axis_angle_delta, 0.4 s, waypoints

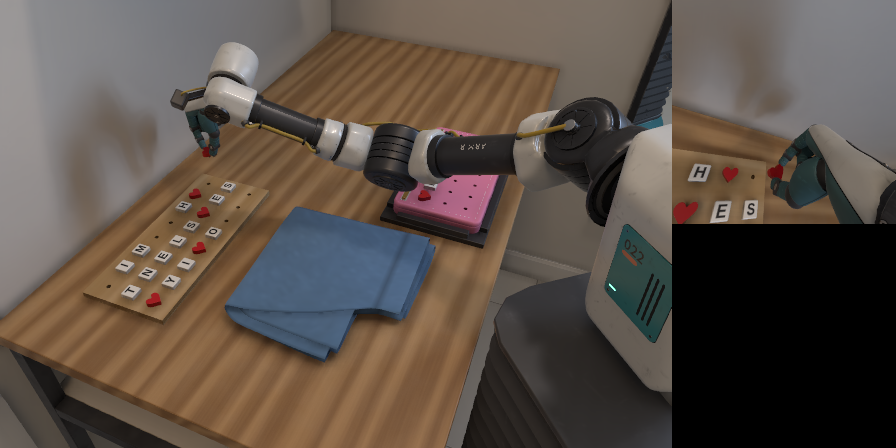R 504 -686 98, 1 -1 -100, 47 -88 1, 10, tips 15 28 124, 15 62 125, 6 45 63, -10 43 56, -22 42 51. Base. Camera 522 299 710, -21 -73 -65, -96 28 0

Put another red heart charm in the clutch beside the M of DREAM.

position: 0.2 -0.1 -0.2; rotation: 0.30 -0.40 -0.87 0.1; gripper: 0.0; thumb: 0.1 0.9 -0.2; index: 0.1 -0.9 -0.3; middle: 0.0 -0.1 0.1; ring: 0.0 0.0 0.0; little: 0.1 0.0 0.0
base: -0.6 0.3 -0.7
